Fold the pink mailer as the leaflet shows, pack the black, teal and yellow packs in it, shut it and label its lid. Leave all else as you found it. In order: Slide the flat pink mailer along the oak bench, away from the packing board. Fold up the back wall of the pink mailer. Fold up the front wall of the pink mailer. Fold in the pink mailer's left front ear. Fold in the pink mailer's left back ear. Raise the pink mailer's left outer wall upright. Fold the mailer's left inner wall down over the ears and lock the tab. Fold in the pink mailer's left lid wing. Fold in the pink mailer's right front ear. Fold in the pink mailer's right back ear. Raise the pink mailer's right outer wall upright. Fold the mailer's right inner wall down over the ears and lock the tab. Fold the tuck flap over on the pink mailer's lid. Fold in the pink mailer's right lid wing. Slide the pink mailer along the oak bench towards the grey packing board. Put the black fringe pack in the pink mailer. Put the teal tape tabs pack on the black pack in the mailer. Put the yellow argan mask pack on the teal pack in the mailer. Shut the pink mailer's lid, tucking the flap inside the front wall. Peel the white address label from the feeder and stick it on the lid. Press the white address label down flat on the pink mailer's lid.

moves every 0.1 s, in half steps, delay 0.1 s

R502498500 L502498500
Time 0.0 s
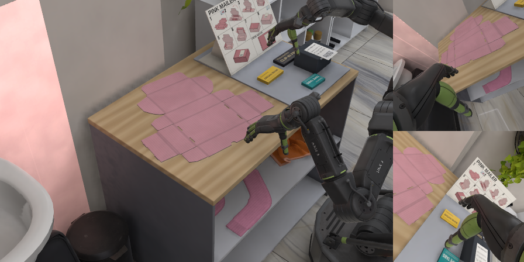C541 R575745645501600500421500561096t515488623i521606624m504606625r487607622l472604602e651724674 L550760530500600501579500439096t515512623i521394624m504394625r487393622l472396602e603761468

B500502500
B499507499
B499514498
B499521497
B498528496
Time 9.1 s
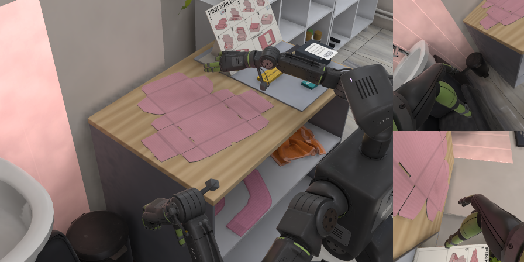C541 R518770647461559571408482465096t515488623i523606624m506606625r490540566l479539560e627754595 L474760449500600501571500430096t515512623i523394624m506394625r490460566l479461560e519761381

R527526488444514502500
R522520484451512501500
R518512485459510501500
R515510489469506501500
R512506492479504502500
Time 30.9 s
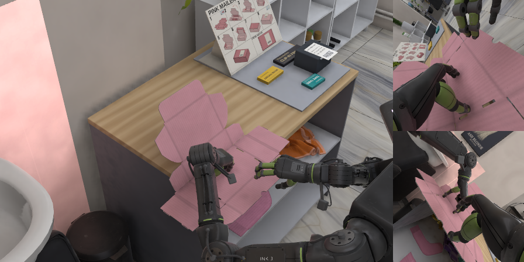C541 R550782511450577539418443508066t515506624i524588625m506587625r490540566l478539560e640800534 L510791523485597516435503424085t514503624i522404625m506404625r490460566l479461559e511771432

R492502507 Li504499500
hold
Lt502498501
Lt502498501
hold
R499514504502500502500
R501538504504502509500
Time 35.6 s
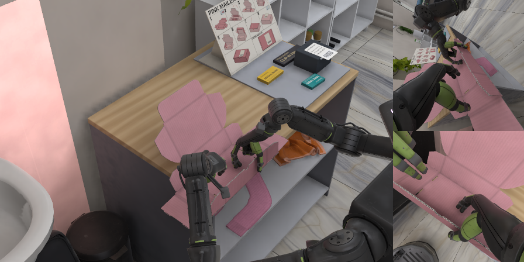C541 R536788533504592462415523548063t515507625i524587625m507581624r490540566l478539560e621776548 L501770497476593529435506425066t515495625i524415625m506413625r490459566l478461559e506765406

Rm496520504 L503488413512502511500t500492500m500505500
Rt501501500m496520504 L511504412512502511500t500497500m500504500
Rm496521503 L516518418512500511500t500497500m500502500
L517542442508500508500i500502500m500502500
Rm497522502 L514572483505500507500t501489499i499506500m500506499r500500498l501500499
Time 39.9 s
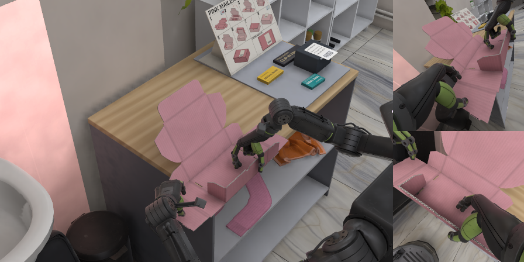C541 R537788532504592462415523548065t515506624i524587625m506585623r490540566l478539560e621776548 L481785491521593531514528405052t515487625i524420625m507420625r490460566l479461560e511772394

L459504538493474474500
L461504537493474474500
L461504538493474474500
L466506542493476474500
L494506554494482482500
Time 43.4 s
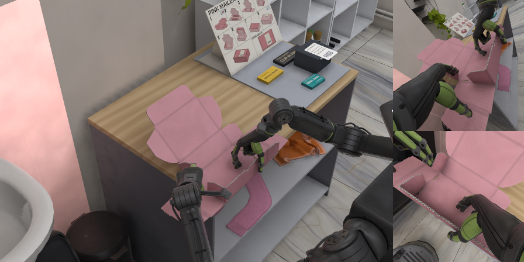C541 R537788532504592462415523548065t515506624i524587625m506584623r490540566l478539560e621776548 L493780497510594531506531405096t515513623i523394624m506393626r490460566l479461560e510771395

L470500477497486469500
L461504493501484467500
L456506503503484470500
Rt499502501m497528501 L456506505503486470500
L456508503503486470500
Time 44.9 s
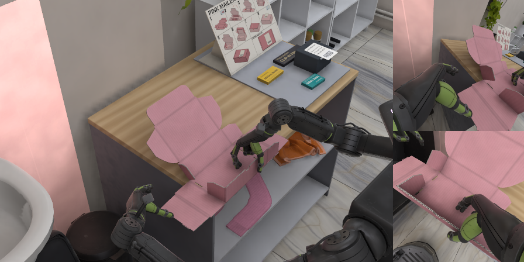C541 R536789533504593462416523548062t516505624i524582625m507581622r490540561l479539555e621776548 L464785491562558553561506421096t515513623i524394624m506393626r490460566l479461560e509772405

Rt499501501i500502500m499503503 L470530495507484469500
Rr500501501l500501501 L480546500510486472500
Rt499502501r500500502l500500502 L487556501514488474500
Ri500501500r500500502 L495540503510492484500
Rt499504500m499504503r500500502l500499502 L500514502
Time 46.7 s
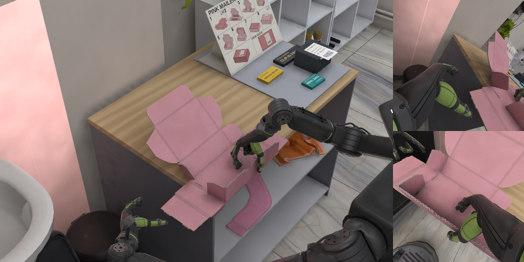C541 R536789533504593462416523548060t517506624i523581625m508581622r491541561l479540555e621776548 L458797490567534566571495430096t515513623i524394624m506393626r490460566l479461560e511776412

Rt499502501 L535516536
Rt499502501i500502500m499503503r500501501l500500501 L537490537497500497500e508514481
Rt499503500r500500502l500499502 L530470531490502498500e498496483
Rr500500503l500499503 L519456525486506497500e489480494
Rt499507501i500499500m499502503 L515448524486506497500
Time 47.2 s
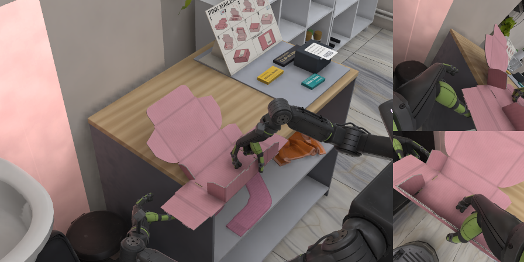C541 R536789533504592462416523548067t516501624i523585625m508581622r490541560l478540555e621776548 L466798498569532565570491429096t515513623i524394624m506393626r490460566l479461560e513780411

Rt499506501l501500500 L513448523486506497500
Rt499505501i501500500m499503503 L512450527484508497500
Rt499505501i500501500 L513456536481512494500t501499500
Rt499504501m499504503 L511462543480514489500
Rl500500501 L512466548482512490500t503498501
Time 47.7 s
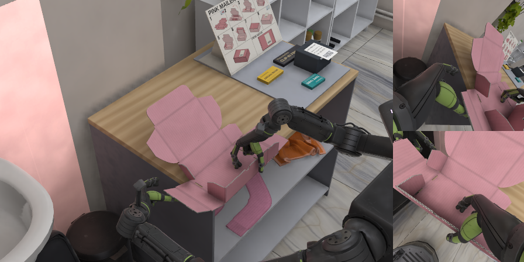C541 R536789533504593462416523548067t516500624i524584625m508581623r490541562l479540556e621776548 L470785505575538554564478426096t513514622i524394624m506393626r490460566l479461560e509771416

Rt499507500i500499500m498502502 L516468549483508492500t504498501
Rt499513500i500497500m498501502r500500499l500500499 L522470548489504494500
Rt499516500i500495500m499499502r500500497l500500498 L529476545497498495500
Rt499510501i500498500m499500503 L535482536504492499500t503498501
Rt499505501i500501500m499501503r500500497l501501498 L537484516513484507500
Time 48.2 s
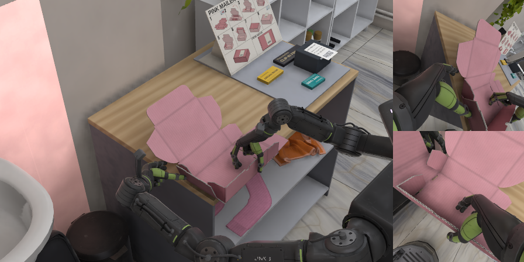C541 R536789533504592462416523548062t516505624i523582625m507581622r490541561l479540556e621776548 L475777517581537545557466425096t515513623i524394624m506393626r490460566l479461560e507762429

Rt499503501i500503500m499502503r500501498 L540482496520478513500
Rt499503501m499503503r500501499l500501499 L545482481524476513500
Rt499503501i500502500r500500501l500500501 L547482472523478515500e518538400
Rt499503500r500499502l500499502 L550482466521480515500
Rm499504503r500499503 L543484471516484512500t500501500
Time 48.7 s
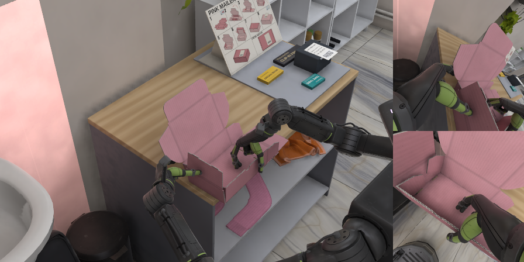C541 R536789533504593462416523548066t516501624i523584625m508581622r490542559l478541554e621776548 L485773516567536565573484433096t517511624i523394624m506393626r490460566l479461560e511775408

Rt499504500i500501500r500499503l500499502 L525490487t499501500
Rt499503501l500500502 Li501500500
Rr500500502 Li501501500
Rt499503501l501500501 L502500502t500501500i501502501
Rl501500501 Lt500501499i500504501
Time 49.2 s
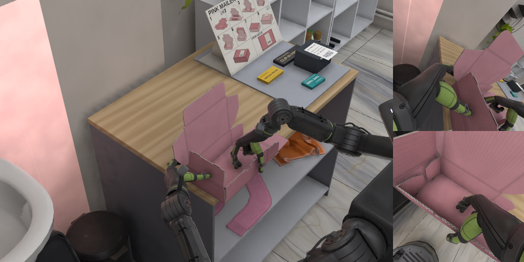C541 R536789533504592462416523548068t516500624i523585625m508580622r490540563l478540557e621776548 L490770512561534572578493438096t515511623i524394624m506393626r490460566l479461560e513777398

Rt499508501i500499500m499502503 Lt500502499i500505501
Rt499513501i500496500m499500503r500500498l500501498 Li500505501
Rt499514500m499500502r500500497 Li500506502
Rt499512500l500500498 Li499506502
Rt499507500i500501500m499501502r500500497l500501498 Li499506502
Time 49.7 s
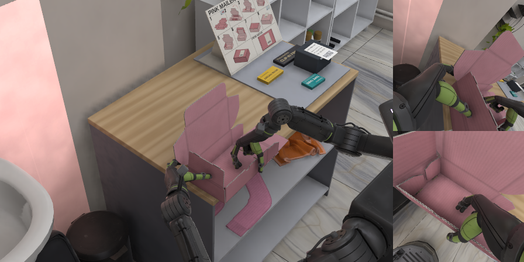C541 R536789533504593462416523548063t516504624i523582625m508581623r490541562l479540556e621776548 L490770512561534572578493438096t515513623i524400625m506393626r490460566l479461560e513777398

Rt499503501i500502500m499502503l500501498 Li499503501
Rt499501501i500503500r499501498 Lt501500500i500501500
Rt499501501m499503503r499501500l500499500 Li500499500
Rr500500502l501499501 Li500498499
Rt499503500i500501500r500500503l501499502
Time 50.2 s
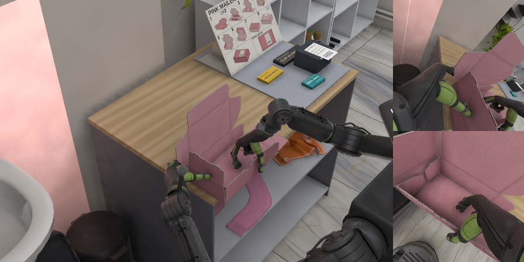C541 R536789533504592462416523548067t516501624i524584625m508581622r490541560l478540554e621776548 L490770512561534572578493438096t515513622i523403627m506393626r490460566l479461560e513777398

Rl501499502 Li500499499
Rr500500502 Lt501499500
Rl500500501
Rl500500501 Lt501500499
Ri500501500m499504503r500500501l500500501 Lt500502499i500501501
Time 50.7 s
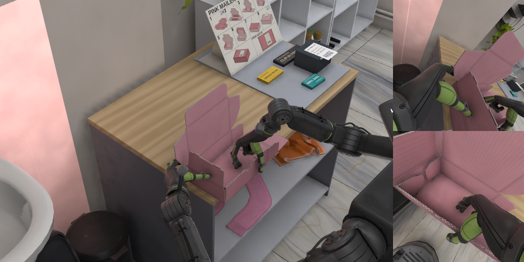C541 R536789533504592462416523548066t516501624i524585625m508580622r490541563l479540557e621776548 L491771512561534572578493437096t515512622i523402626m506393626r490460566l479461560e513777398

Rt499503501 Lt500504498i500502501
Rr500500501l500500501 Li500503501
hold
Rr500500501
Rt499508501i500499500m499503503
Rt499511501i500498500m499501503r500500498l501500498
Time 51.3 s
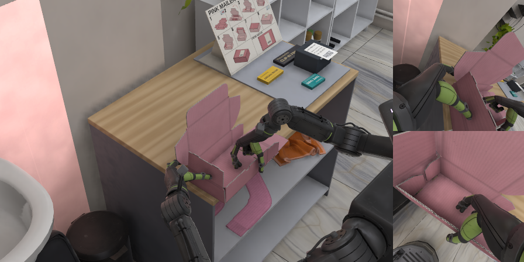C541 R536789533504592462416524548068t516500624i524585625m508581622r490541564l478540558e621776548 L490770512561534572578493438096t515516620i523403627m506393626r490460566l479461560e513777398

Rt499512501i500497500r500500497
Rt499510501l501501498 Li501500500
Rt499507500i500501500m499502502r500500497l500500498
Rt499504500r500501498l500501498
Rt499503500m499503503
Rt499502501i500501500r500500501l500500501
Ri500501500
Rt499503501r500499502l500499502 Li499499500
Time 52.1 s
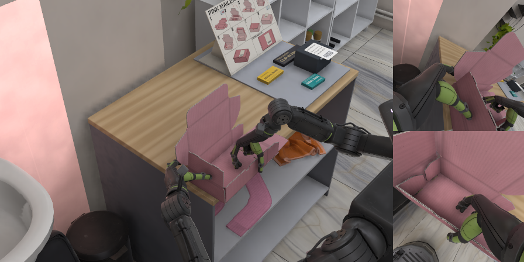C541 R536789533504592462416523548066t516501624i524584625m508581622r490541560l479540555e621776548 L490771512561534572578493438096t515516620i524403626m506393626r490460566l479461560e513777398

Rt499504500i500501500r500500502l500499502
Rt499507501i500499500m498502503
Rt499510501i500498500m498501503r499501499l501501499
Rt499508501i500499500m499502503r499501498l501501498 Li500500499
Rt499506501m499503503 Li500499500
Rt499504500i500501500r500500499
Rr500499500
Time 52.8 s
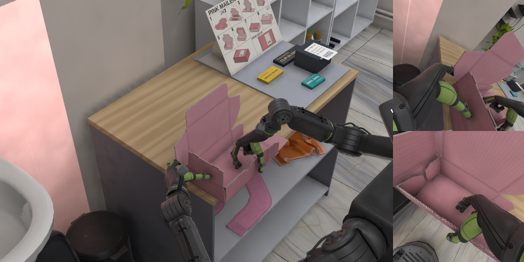C541 R536789533504593462416523548066t516502624i524584625m508581622r490542561l479540555e621776548 L491770512561534572578493438096t515516620i523400626m506393626r490460566l479461560e513777398

Rt499504500i500502500r500499501l500500501 Li500501500
Rt499503501m499504503r500499502l500499502 Li501500500
Rr500500502 L505502507500500498500i501498499
Rt499503501r500500502 L513504515501502494500
Rt499505501l501500501 L520508521502504490500
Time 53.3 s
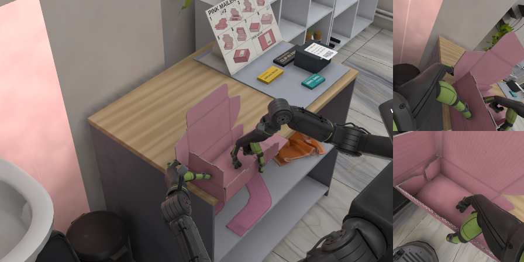C541 R536789533504593462416523548068t516500624i524585625m508581622r490541563l478539557e621776548 L491771513562532572577492437096t515516620i524398625m506393626r490460566l479461560e513778399

Rt499510501i500497500m499501503l501500500 L524512522505506487500
Rt500515500i500495500m499499502r500501498l500501498 L524516522505508485500
Rt500519500i500494500m499498502r500500497l500500498 L524524522506512483500t499500500i500501501
Rt499514500i500497500m499499502r500500497l501501498 L524530522508512483500i500502501
Rt499507501i500501500m499500503r500500497l501501498 L520534521507512485500i500503501
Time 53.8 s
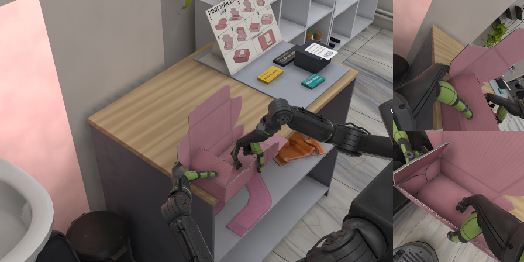C541 R536789533504593462416523548059t517507624i524580625m508581622r490541561l478540555e621776548 L496774517571520568571485431096t517516621i524397625m506393626r490460566l479461560e515782404

Rt499503501i500503500m499501503l501501498 L515530516504508491500t496500499
Rt499501501i500504500m499502503r500501498l500501498 Lt494500499
Rt499502501m499503503r500501500 Lt492500500
Rt499502500i500502500r500500501l500499501 Li499499500
Rt499503500m499504503r500500502l500499502 L505508503t491500499i499499499
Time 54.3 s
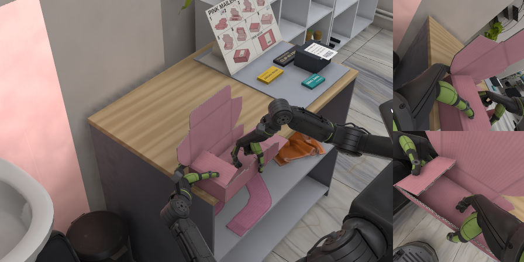C541 R536789533504593462416523548065t516502624i524584625m508580622r490542559l479541553e621776548 L498777519575513565566483427096t520516621i524400626m506393626r490460566l479461560e518785408

Rt499503500i500501500r500499503l500499503 Lt490499499
Ri500501500r500499503 Li500500499r499499500
Rt499502501l501499502 Lt490499499i500496498
Rr500500502l501500502 Lt489499500i501494498
Ri500501500 Lt488499499i501492497
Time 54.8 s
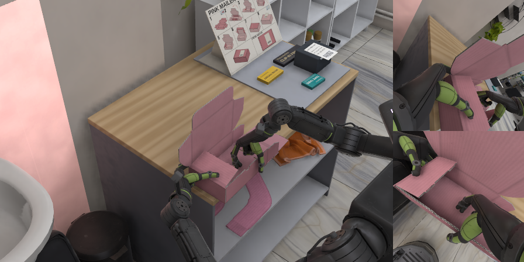C541 R536789533504592462416523548068t516500624i524585625m508580622r490540563l479539557e621776548 L498778519575514565567482428096t519515620i523401626m506393626r490460566l479461560e518785408

R504518499498502498500t499503500i500502500m499506503l500500501 L505508503502502502500i501492497
R497504495504510509500t499498501i500509501m499512503r500500501l500500501 L504512501505502505500t488499499i500492497
R492488492508514520500t500491500i500513501m499523503r500500502l500500502 L504514501507500508500i500492497
R488472491510516529500t500488499i500514500m499523501 Lt487500499r500500501
R488462489512516531500t501491498i500511498m499515500 Lt485499499i501494498
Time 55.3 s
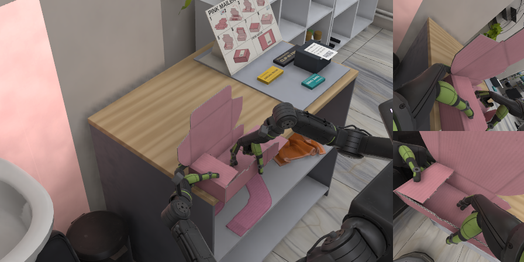C541 R534787532491594467418511556089t515493624i524597627m507596626r490541565l479540559e623778548 L498778519574514566567485428096t520515621i523394624m506393626r490460566l479461560e518786408

R490462488512514531500 L506510501502502502500r501499501
R489468485509510533500t500499500m500503500l500499500 Lt483498499
R486474480509502535500 Lt483498498i500501500
R483478474508498537500 Lt482498498
R480480469504498536500 Li500502501
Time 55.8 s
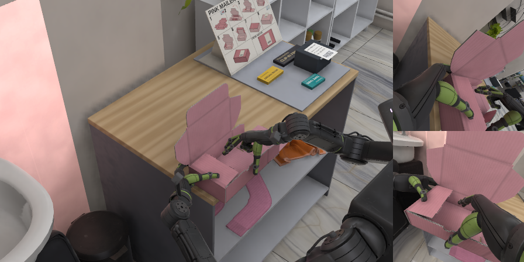C541 R529778528459589478424480562096t515487623i524605625m506606625r490541566l479539559e626783545 L498778520574513565567485427096t518516621i524391623m506393626r491459566l479461560e518786408

R471486465497496530500 Lt482498498i500502501
R462496459485492521500e489518477 Lt481497498i500503501r499501500
R461506465476492509500e485498495 Li500503501
R474514486474496496500e490486508 Lt480497498i500502501
R487518501475498490500e494488507 Li500502501
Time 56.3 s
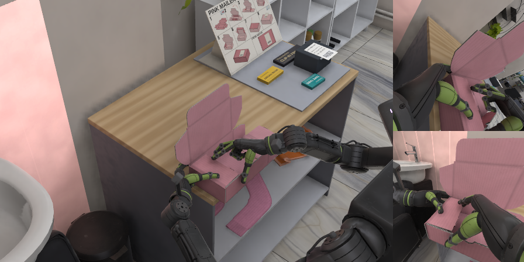C541 R519777519445577467426473561096t515488623i524605625m506607625r490541566l478539559e626789541 L498778520574513565567484427096t517515620i524393624m506393626r490460567l479461560e518787408

R495524503476498487500 Lt481497498i500504501
R494526501474498488500 Lr500500499
R492530500474498488500t499502501
R489532495475498490500 Li500501500
R486536489482500496500t498506502e500502500 L502508500500500502500i500502501
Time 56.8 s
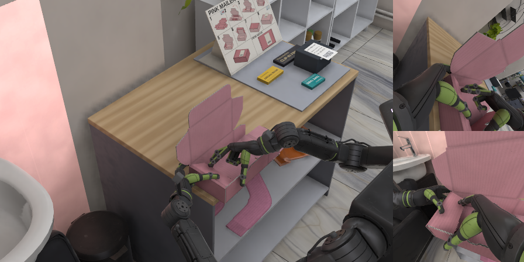C541 R518781518453572449423495564096t517483621i524605625m507608625r490541566l478539559e624787541 L498778519574513566567485427096t513514621i524397625m506393626r490460566l479461560e518786408

R483534484488500499500t497508503m499497501e502500502 L504504501498500500500i500503501
R480528481492500500500t496511504m499496501e493502492 L504500501498502500500i500504501
R474522478t495514505 L504500501500502500500t488500498
R473516476500500500500t495515505m500495501
R477512476t496514504 Lt492502498i500503501
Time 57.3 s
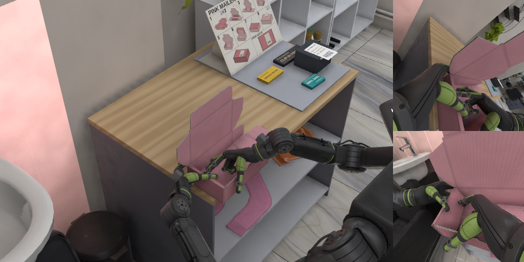C541 R514785513452567443423500564096t516482621i523605624m505607625r490541566l478539559e623787540 L497776519574514566567482428096t507511621i523401626m506393626r490460566l479461560e517785408

R481506484t497515504 Lt494503498
R486498489t498514504i503500500m500501500 L511506505t495504498
R488492491m500502499 Lt497504498i500501500r501500499
R492490492i504500500 Lt498503498
R495492495t502509503 Lt499503498i499500500
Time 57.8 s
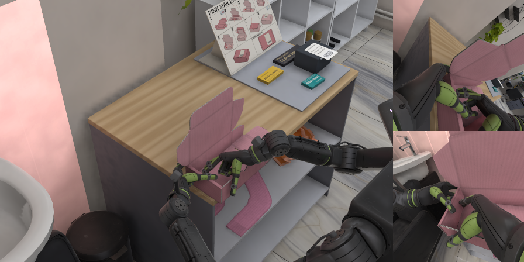C541 R511784510452567443424501565096t512490623i521607624m506605625r490541566l478539559e619787538 L497777519574514566567482428096t507512622i523402626m506393626r490460566l479461560e517785408

Ri505499500 Lt500502499i500502501
Rt503507502
Rt503506502 Lt500501499i500502500r499500500
Rt503505501i505499500 Lt500501499
Rt503504501 Lt501501499
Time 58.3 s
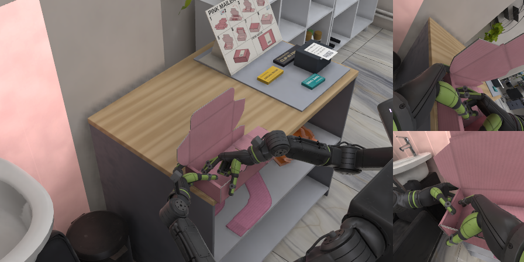C541 R510784510452567444424500565096t514491624i523605624m506606625r490541566l478539559e619787537 L497777519574514566567483428096t508514620i523401626m506393626r490460566l479461560e517785408

Lt504501500i499503501r500501500
Rt502502501 Lt502500500i499504502
Rt501502500i504502499 Lt502499502
Rt501502501 Lt503498503i500504501
Lt502498502i500504500
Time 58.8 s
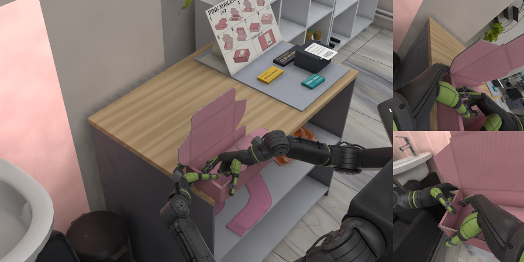C541 R510784510452567444424500565096t516490623i524603625m506606625r490541566l478539559e619787537 L497777519574514566567483428096t512514621i523399626m506393626r490461566l479461560e517785408

Rt500502501 Li500503500r500499500
Ri503505498 Lt501500501i499501500
Li499500499
Rt500507502i503505498 Li499499499r500499501
Ri503506497 L514504503i500498499
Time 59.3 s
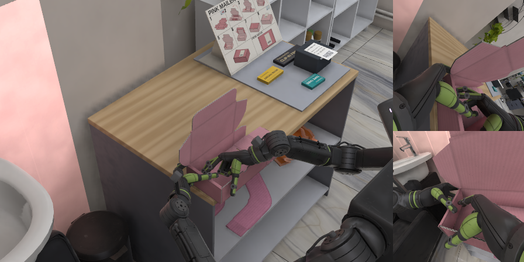C541 R511784509452567443424500565096t516486622i524603625m506606625r490541566l478539559e619787537 L497777519574514566567483428096t515513623i523400626m506393626r490460565l479461560e517785408

L512512503i500497499
Ri504507497 L510522502i500497499
Ri504507497 L508528502i499497499
R499490504505496497500i504508496 L508530502i499497499r500499501
R503474513513498487500t500502500i504508496 L508528502i498498499
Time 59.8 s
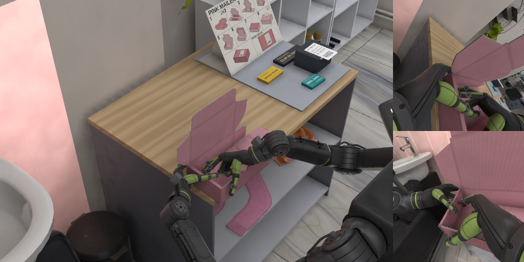C541 R511783510453568444424500565096t516490624i524606624m506606625r490541566l478539559e618786538 L497779519574514566567484427096t522514622i525394624m506393626r490460566l479461560e518786408

R508462520522496476500 Lt491498501
R508460518524492473500i499502499 Li498501500r499500501
R506462511524486473500t499501500i497499501 Lt486496501i498500500
R501462506523484472500t499501500i497498501 Lt485496501
R499464504522484474500t499502500 Lt483496500
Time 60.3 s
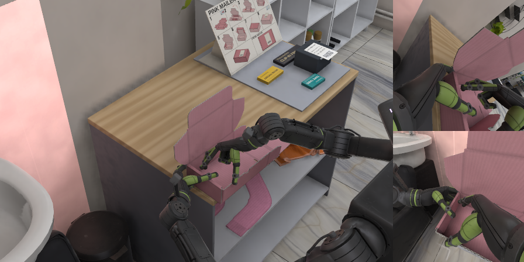C541 R512775513473585456420505560096t515490623i525607624m506606625r490541566l478539559e610773542 L497780520575513565567482428096t526514623i523394624m506393626r490459567l479461560e518786409

R496470499522482474500t500498500 Lt482496500
R491478494524482477500t500497500 Lt480495500r500501499
R485484486523482478500t500497500e459428483 Lt480493500
R485488486520484482500e467432484 Lt481493500i500501500r501501499
Re483462492 Lt480493500
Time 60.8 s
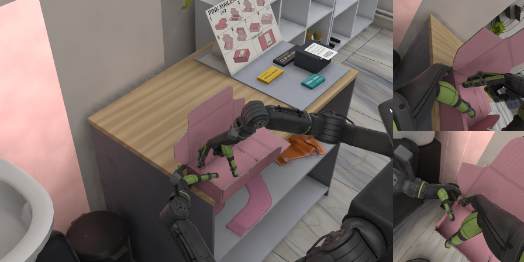C541 R510770512499596473413513548096t515488623i524606624m506606625r490541566l478539559e598754539 L497780520575513565566482428096t522515622i523393624m506393626r490460567l479461560e518786408

R500498500502498498500 Lt482493500i501501501
R502500502500500500500 Lt480493499
R502498500 Lt481493499
Lt482494499
Lt484495499r500499499
Lt485496500
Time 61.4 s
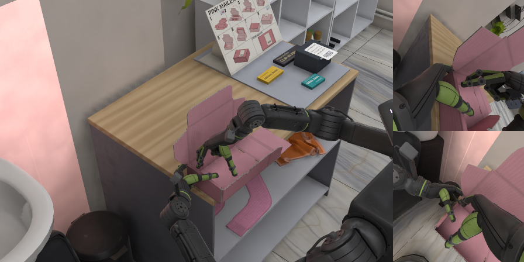C541 R510769512502597475413514546096t515488623i524606624m506606625r490541566l478539559e596749538 L497780520575514565567481428096t520512623i523394624m506393626r490460566l479461560e518786408

R502498498 Lt487496500
R504498499 Lt488497500
R504498499 Lt488497499r499500500
Lt489497500
Lt490498500
Lt490498500i500501500
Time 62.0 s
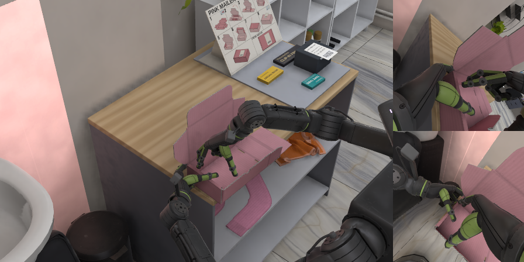C541 R510769512502597475413514547096t515488623i524606624m506606625r490541566l478539559e596749538 L497780520575514565566482428096t523512623i524394624m506393626r490460565l479461560e518786408

R502506498500502500500 Lt489498500i500502501r500500501
R504518499500504500500e505502505 Lt489498500i500503501
R504524499e508498510 Li500504501
R502522500e507500508 Lt489499500i500504501
R502526498e505510503 L506510499i500503501
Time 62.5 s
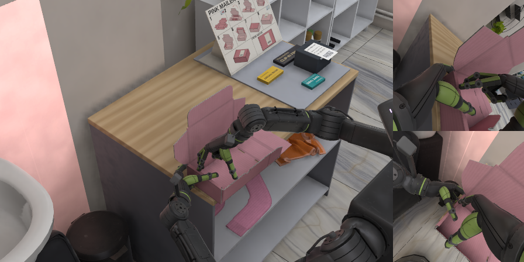C541 R510772512502597476413514548096t515488623i524606624m506606625r490541566l478539559e597749540 L497780520575513565566482427096t524512623i524397625m506393626r490460566l479461560e518786408

R502536500 L506508499r501500500
R502536500i500499500 L506508501t489500499i500504501
hold
R500534502 Lt490502498i500505501r500501500
Lt490504499i500504501
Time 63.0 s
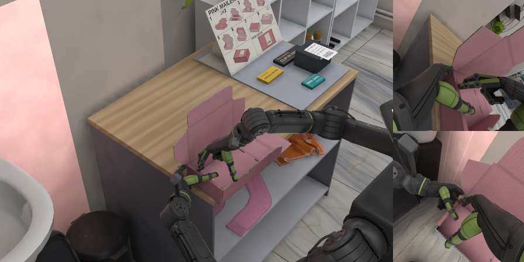C541 R510773512496597477413508549096t515488623i524607624m506606625r490541566l478539559e599751541 L497780519575513565566482427096t523510623i523398625m506393626r491460566l479461560e518786409

Ri499498501 Li500505502
Ri498498501 Lt490504499i500506502
Lt488502498i500506501
Lt489501499
L502496500502508502500r499499500
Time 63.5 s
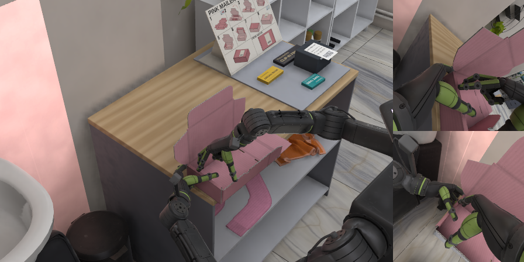C541 R510774512495597477413507548096t515488623i524606624m506606625r490541566l478539559e599751541 L497780519575513565566482427096t524515622i523400626m506393626r490460566l479461560e518786409

R502530502 L494480499502516502500t489498501i500505502
R503502505497496485500 L485476495502512502500t489498500i500506502
R508468510499492487500t500503501i497495502m500495500 L480480489503506505500t495493502i501506502m500504500
R513460513503480495500t500505501i499495501m500494500 L468486479503502515500t501485502i501496499m500512500
R523472517508470502500i500495500m500494500 L461488471504500528500t502485502i500492498
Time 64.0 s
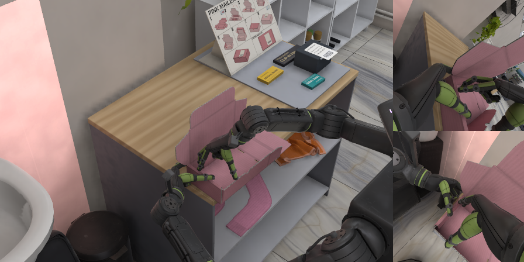C541 R511771513500597477412510546096t515488623i523604625m506605625r490541566l478539559e599749541 L494777518580514558560482422096t513513622i523406627m506394626r490460566l479461560e516783412

R528490523509466506500t500506501i501495500m500494501 L461488473505500534500t500487501i500492498m501511500
R527496526508466508500i500499501m500498501 L465490480504500536500t499492503i500501500m500501500r500500499l500500499
R525498526508466508500t500516502i500494501m500492500r500500499l500501499 L470490487504502536500t499480502i500511503m500507500r500500497l500500497
R525500526510464508500t501528501i499487501m500486499r500500497l501500497 L477490491504504536500t500466499i499519503m500513499l501500497
R525498524510464508500t502539498i499480501m500481498l501501497 L483486492504506536500t501466495i499517501m500516498r500500497
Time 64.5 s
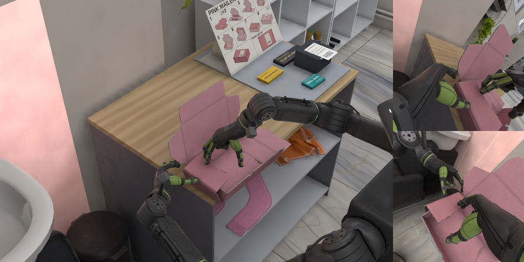C541 R516768519500599485402502518084t515499625i523598626m506597626r490541565l478539559e606750548 L484775512573534558562502421073t515494627i523404627m506407626r490460565l478461559e513779411

R525498524510466508500t500489498i500504499m500505500r500500502l500500501 L487486495502506535500t501476493i499514499m500512498r500500497l501499498
R525498524510466508500r500500502l500500502 L488486497502506535500t499522498i501498497m500498500r500500502l500500502
R522500521509470506500i501512498 L492488498502506529500t498535501i502489497m500487501r500500502l500501502
R513498513505484503500r500500501l500500501 L498494500500502516500l500501503
R505498503 L502496500r500500502
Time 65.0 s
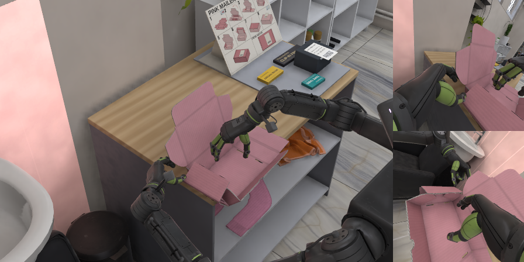C541 R522768526496600495401495486080t515500625i523596626m506595625r490541565l479539559e614752554 L479773511563555555553523418051t516482625i523416626m506417625r490460564l479461558e511775412

L504498501500500500500t500505500i500498500m500498500
hold
hold
R538498488502512511500t500506500i500494500m500495500 L476488470496506507500t500499500i500502500m500502500
R573498473505522524500 L455478443493512515500
